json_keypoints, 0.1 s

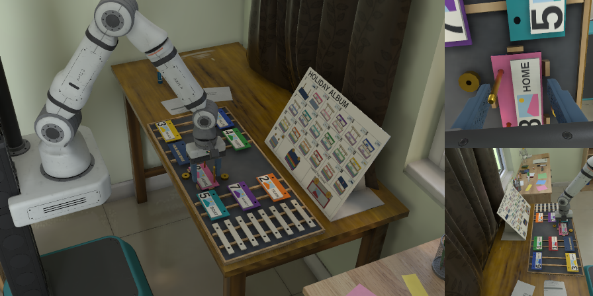R 445 -194 36, 0 0 -100, -100 1 0, 65. Camera -32 -1389 1112, 32 73 -60, 92 -40 1
{"arm": {"points": [445.5, -193.8, 156.4, 487.7, -194.0, 36.3, 402.8, -193.4, 36.5]}}

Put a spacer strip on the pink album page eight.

{"arm": {"points": [445.1, -194.7, 202.2, 487.4, -194.9, 82.2, 402.5, -194.3, 82.2]}}
